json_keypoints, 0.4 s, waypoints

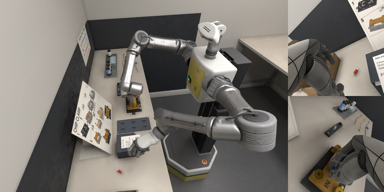R 563 -36 66, 2 -1 -100, 17 -98 1, 3, tips 17 40 134, 26 59 136, 7 58 135, -11 47 60. L 565 420 142, 32 11 -94, -89 -32 -34, 34, tips 14 -16 125, 16 -86 127, 7 -47 80, -11 -43 71. Base. Camera 571 818 891, -9 -73 -67, -99 14 -2
{"right": {"points": [561.5, -34.9, 186.4, 561.5, -24.3, 66.3, 565.4, -46.8, 66.5], "thumb": [16.8, 39.6, 134.0], "index": [25.6, 59.3, 135.8], "middle": [6.5, 57.9, 135.3], "ring": [-11.0, 47.1, 60.3]}, "left": {"points": [527.0, 406.3, 255.5, 541.0, 411.2, 133.4, 588.8, 428.6, 151.5], "thumb": [13.7, -16.2, 125.4], "index": [16.1, -85.6, 126.5], "middle": [6.6, -47.2, 80.0], "ring": [-10.6, -43.2, 70.8]}, "base": [0.0, 0.0, 0.000]}

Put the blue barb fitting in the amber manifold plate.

{"right": {"points": [561.7, -35.7, 177.8, 562.0, -26.5, 57.8, 565.5, -46.2, 57.9], "thumb": [16.7, 46.5, 132.0], "index": [25.4, 55.6, 133.9], "middle": [6.5, 54.9, 134.3], "ring": [-11.0, 46.1, 61.3]}, "left": {"points": [527.1, 406.0, 255.8, 540.9, 410.9, 133.6, 588.8, 428.3, 151.7], "thumb": [13.4, -15.5, 125.5], "index": [16.3, -85.3, 126.0], "middle": [6.6, -47.2, 80.1], "ring": [-10.6, -43.2, 70.4]}}
